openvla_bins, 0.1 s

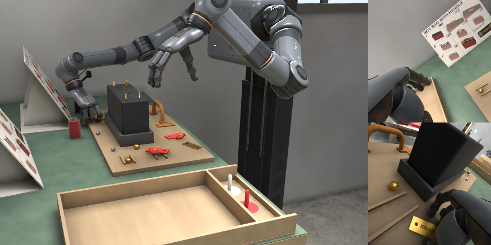R -359 -5 1574, 5 91 42, 66 28 -69, 21, tips 17 20 108, 26 73 109, 6 43 74, -13 40 67. L -26 -114 1050, -1 95 33, 89 -14 43, 96, tips 17 13 122, 29 -106 123, 6 -107 125, -18 -107 121. Base. Camera 519, 1 -95 -32

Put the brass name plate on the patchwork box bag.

128 128 128 128 128 128 52 128 131 129 128 126 128 128 128 128 128 128 128 128 128 128 128 128 128 255 128 128 128 128 128 128 128 128 128 128 128 128 128 128 128
